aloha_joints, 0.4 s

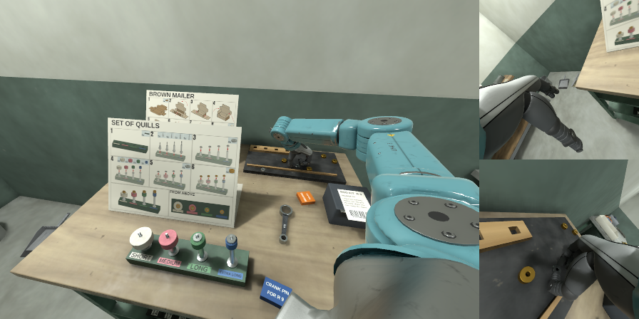R joints 81 78 -87 77 59 -94 126, 393 -660 834, 1 0 -100, -56 -83 0, 6, tips 18 30 107, 18 59 109, 7 44 74. L joints 63 41 -30 122 46 -109 45, 516 236 1001, 0 0 -100, -100 0 0, 96, tips 15 12 123, 21 -106 124, 4 -106 125. Torso joints 241. Base. Head -46 36. Camera 156 -62 1310, 56 -58 -59, -72 -70 0
[1.107, 0.714, -0.523, 2.136, 0.804, -1.898, 0.788, 1.00, 0.015, 0.012, 0.123, 0.021, -0.106, 0.124, 0.004, -0.106, 0.125, 1.411, 1.362, -1.517, 1.340, 1.033, -1.647, 2.204, 0.07, 0.018, 0.030, 0.107, 0.018, 0.059, 0.109, 0.007, 0.044, 0.074, 0.241, 0.000, 0.000, 0.000, -0.799, 0.635]

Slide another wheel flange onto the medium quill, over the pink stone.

[1.106, 0.715, -0.522, 2.138, 0.805, -1.898, 0.788, 1.00, 0.015, 0.012, 0.123, 0.021, -0.106, 0.124, 0.004, -0.106, 0.125, 1.437, 1.401, -1.498, 1.402, 1.011, -1.668, 2.150, 0.00, 0.018, 0.036, 0.104, 0.019, 0.054, 0.105, 0.007, 0.044, 0.071, 0.241, 0.000, 0.000, 0.000, -0.796, 0.635]
